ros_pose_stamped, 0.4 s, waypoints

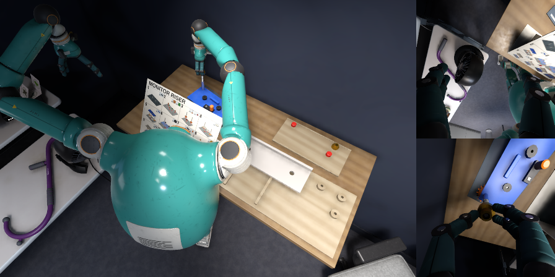R 606 -34 1026, -1 0 -100, -100 7 1, 23, tips 0 -20 144, 12 19 146, -12 19 145. L 331 410 1216, -1 -1 -100, 0 -100 1, 126, tips 0 75 145, 12 -74 147, -12 -74 147. Base. Camera -335 -225 1876, 53 10 -84, 14 -99 -3
right_pose: {position: {x: 0.6057, y: -0.0335, z: 1.0256}, orientation: {x: 0.683, y: -0.731, z: -0.004, w: 0.002}}
right_gripper: {position: 0.0225}
right_thumb: {thumb_x: 0.0000, thumb_y: -0.0204, thumb_z: 0.1445}
right_index: {index_x: 0.0115, index_y: 0.0193, index_z: 0.1456}
right_middle: {middle_x: -0.0115, middle_y: 0.0192, middle_z: 0.1454}
left_pose: {position: {x: 0.3310, y: 0.4095, z: 1.2161}, orientation: {x: 1.000, y: 0.000, z: -0.004, w: 0.003}}
left_gripper: {position: 0.1261}
left_thumb: {thumb_x: 0.0000, thumb_y: 0.0751, thumb_z: 0.1454}
left_index: {index_x: 0.0115, index_y: -0.0740, index_z: 0.1466}
left_middle: {middle_x: -0.0115, middle_y: -0.0740, middle_z: 0.1466}
base: {forward: 0.0000, left: 0.0000, turn_left: 0.000}

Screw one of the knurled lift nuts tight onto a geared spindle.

right_pose: {position: {x: 0.6055, y: -0.0351, z: 1.0168}, orientation: {x: 0.292, y: -0.957, z: -0.005, w: 0.001}}
right_gripper: {position: 0.0076}
right_thumb: {thumb_x: 0.0000, thumb_y: -0.0164, thumb_z: 0.1436}
right_index: {index_x: 0.0115, index_y: 0.0159, index_z: 0.1455}
right_middle: {middle_x: -0.0115, middle_y: 0.0166, middle_z: 0.1456}
left_pose: {position: {x: 0.3320, y: 0.4097, z: 1.2158}, orientation: {x: 1.000, y: 0.000, z: -0.004, w: 0.003}}
